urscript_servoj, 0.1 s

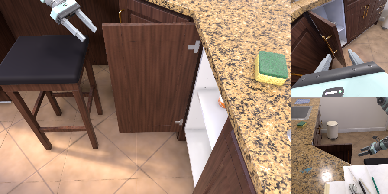R joints -36 2 -31 12 -116 -30 108, 347 324 812, 68 -40 -61, -50 -86 0, 66. Torso joints 449. Base. Camera 556 -473 1288, 2 67 -74, 100 -4 0
servoj([-0.6242, 0.0274, -0.5452, 0.2165, -2.0226, -0.5292, 1.8915])
rq_move(102)
set_torso([0.449])
set_base([0.000, 0.000, 0.0000])

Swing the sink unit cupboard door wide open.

servoj([-0.7304, 0.0375, -0.5247, 0.2316, -1.9606, -0.5469, 1.8883])
rq_move(51)
set_torso([0.450])
set_base([0.000, 0.000, -0.0001])
